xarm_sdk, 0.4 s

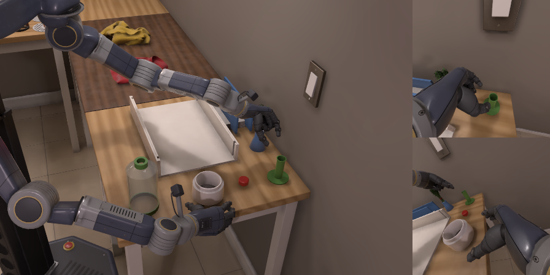R 605 83 64, -35 79 -50, 92 40 0, 96, tips 15 -12 123, 21 106 124, 4 106 125, -13 107 122, -28 104 102. L 701 360 148, 56 -17 -81, -34 -94 -4, 29, tips 15 -16 124, 15 -77 125, 6 -43 74, -10 -40 66, -22 -39 60. Base. Camera 887 -700 939, -29 74 -61, 92 39 4
right.set_servo_cartesian([605.1, 82.8, 64.5, -179.8, -59.8, 113.4])
right.set_gripper_position(850)
right.move_thumb(15.0, -12.1, 123.1)
right.move_index(21.1, 105.7, 124.2)
right.move_middle(4.0, 106.3, 125.3)
right.move_ring(-12.5, 106.7, 121.6)
right.move_little(-28.1, 104.4, 102.2)
left.set_servo_cartesian([700.6, 360.1, 148.4, -176.9, -35.9, -21.9])
left.set_gripper_position(255)
left.move_thumb(15.0, -16.3, 124.2)
left.move_index(15.1, -76.9, 125.2)
left.move_middle(6.2, -43.3, 74.3)
left.move_ring(-10.0, -40.4, 66.1)
left.move_little(-21.6, -39.0, 59.8)
base.move(0.0, 0.0, 0.0)

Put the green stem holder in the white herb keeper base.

right.set_servo_cartesian([605.6, 82.9, 64.3, -179.7, -59.8, 113.3])
left.set_servo_cartesian([735.6, 353.0, 114.8, -179.7, -39.6, -11.7])
left.set_gripper_position(251)
left.move_thumb(14.8, -16.4, 124.0)
left.move_index(15.1, -77.0, 125.3)
left.move_middle(6.8, -43.4, 74.6)
left.move_ring(-10.1, -40.4, 65.4)
left.move_little(-21.2, -38.3, 59.5)
base.move(0.1, 0.1, 0.0)
